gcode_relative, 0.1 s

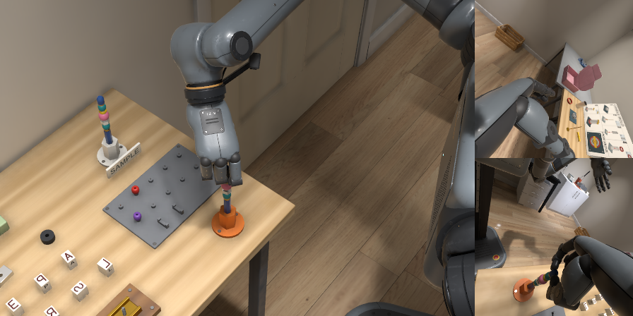R 468 24 153, 0 0 -100, -48 88 0, 1, tips 17 33 106, 25 57 108, 6 44 70, -13 40 62. L 246 504 343, 95 -18 -26, -7 -92 39, 96, tips 17 13 122, 29 -106 123, 6 -107 125, -18 -107 121. Base. Camera 227 724 1099, 19 -60 -77, -95 -30 0

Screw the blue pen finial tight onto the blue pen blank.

T1 G91 G1 X0.6 Y-0.8 Z0.1 A-0.1 B-0.2 C-9.7 S0.2
T1 M100 (middle) 0.0 0.0 -1.9
T1 M100 (ring) 0.0 0.0 -1.8
